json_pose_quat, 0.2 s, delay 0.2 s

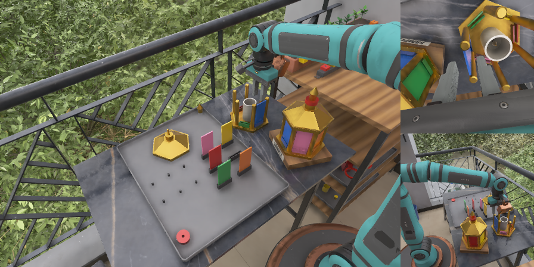R 639 5 896, 0 0 -100, 98 18 0, 28. Camera 5 480 1479, 67 -24 -71, -40 -91 -8
{"arm": {"position": [0.639, 0.005, 0.896], "rotation": [0.001, 0.642, 0.767, 0.000], "gripper": 0.028}}

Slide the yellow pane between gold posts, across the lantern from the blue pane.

{"arm": {"position": [0.615, 0.106, 0.910]}}
